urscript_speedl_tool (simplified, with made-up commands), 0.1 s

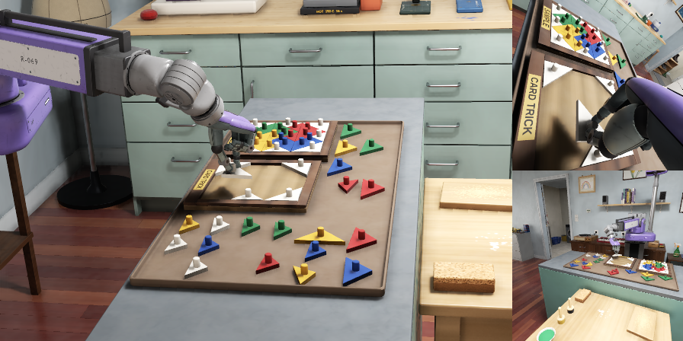R -86 609 1574, 2 100 0, 71 -1 71, 0, tips 15 39 122, 16 61 122, 7 33 73, -8 29 67, -17 31 58. Base. Camera 688, -2 37 93, 100 6 0

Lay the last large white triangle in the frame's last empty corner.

speedl(in_tool([0.058, -0.088, 0.019, 0.03, 0.07, -0.24]), a=5)
rq_move(255)
set_thumb([0.000, 0.000, 0.000])
set_index([0.000, 0.000, 0.000])
set_middle([0.000, 0.000, 0.000])
set_ring([0.000, 0.000, 0.000])
set_little([0.000, 0.000, 0.000])
set_base([0.000, 0.000, 0.00])
